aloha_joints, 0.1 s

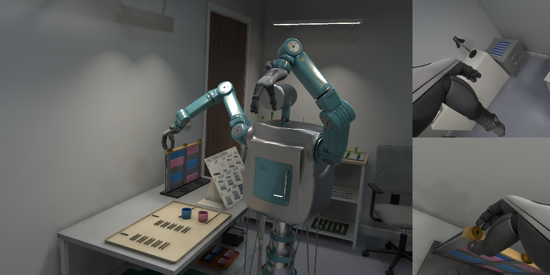R joints 34 141 -71 110 82 -41 87, 154 -710 283, 0 0 -100, 1 -100 0, 36, tips 15 21 125, 21 72 126, 4 72 125. L joints 131 26 -63 70 79 -115 42, 478 184 624, 0 0 -100, -100 0 0, 96, tips 15 12 123, 21 -106 124, 4 -106 125. Torso joints 348. Base. Camera 1499 912 750, -70 -69 -18, -70 71 4
[2.294, 0.446, -1.091, 1.223, 1.384, -2.009, 0.732, 1.00, 0.015, 0.012, 0.123, 0.021, -0.106, 0.124, 0.004, -0.106, 0.125, 0.596, 2.468, -1.240, 1.926, 1.430, -0.720, 1.510, 0.37, 0.015, 0.021, 0.125, 0.021, 0.072, 0.126, 0.004, 0.072, 0.125, 0.348, 0.000, 0.000, 0.000]

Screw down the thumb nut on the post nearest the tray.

[2.294, 0.446, -1.092, 1.223, 1.384, -2.008, 0.732, 1.00, 0.015, 0.012, 0.123, 0.021, -0.106, 0.124, 0.004, -0.106, 0.125, 0.743, 2.488, -1.339, 1.898, 1.552, -0.537, 0.992, 0.38, 0.015, 0.021, 0.125, 0.021, 0.072, 0.126, 0.004, 0.072, 0.125, 0.348, 0.000, 0.000, 0.000]
